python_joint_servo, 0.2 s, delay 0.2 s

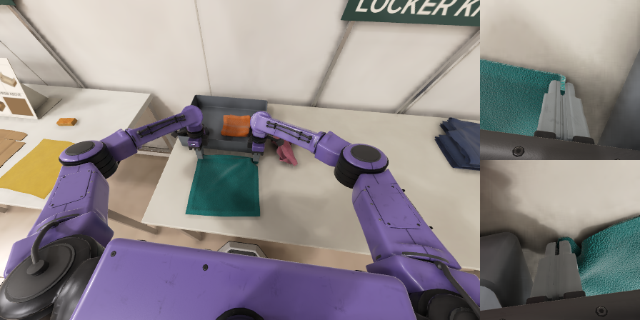R joints 80 8 79 59 -58 -94 -11, 549 -17 844, -12 1 -99, -99 -1 12, 2. L joints 73 42 91 77 -59 -105 -21, 529 247 846, -21 -1 -98, 98 0 -21, 3. Torso joints 782. Base. Head 7 57. Camera 119 8 1484, 54 7 -84, 12 -99 0
right.servo_j([1.394, 0.135, 1.386, 1.032, -1.020, -1.643, -0.187])
right.gripper.move(0.002)
left.servo_j([1.273, 0.733, 1.589, 1.350, -1.038, -1.836, -0.371])
left.gripper.move(0.003)
torso.move(0.782)
base.move(0.000, 0.000, 0.000)
head.move(0.121, 0.999)

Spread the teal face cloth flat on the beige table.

right.servo_j([1.400, 0.140, 1.382, 1.042, -1.038, -1.634, -0.181])
right.gripper.move(0.013)
left.servo_j([1.271, 0.745, 1.593, 1.372, -1.075, -1.809, -0.371])
left.gripper.move(0.018)
head.move(0.120, 0.999)
